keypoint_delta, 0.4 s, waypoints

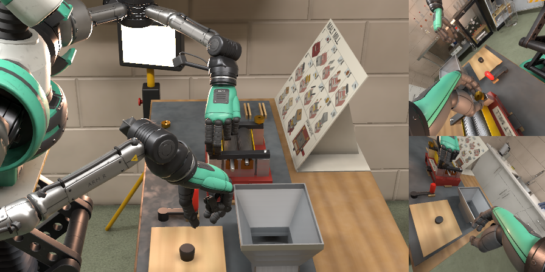R -1 655 884, 0 100 0, 80 0 60, 18, tips 15 31 124, 23 63 125, 6 64 125, -10 40 66, -21 39 60. L 25 711 1226, 1 100 -1, 8 1 100, 16, tips 15 -31 124, 23 -64 125, 5 -61 125, -10 -42 56, -22 -42 51. Base. Camera 858, 0 49 87, 100 0 0

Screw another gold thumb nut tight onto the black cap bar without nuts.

R499500499497501498504501503t500501500r500500500l499500500 L497500499516499473484499524t503480493i499511497m500508496r500499500l501500500 B500500500
